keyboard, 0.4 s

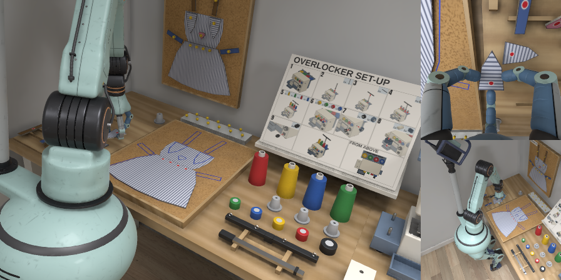R -258 631 1108, 0 100 -1, -47 0 88, 39, tips 0 -28 133, 24 14 132, -23 13 132. Base. Camera 668, 5 49 87, 100 -9 0

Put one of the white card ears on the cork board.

> d91 s13 x15
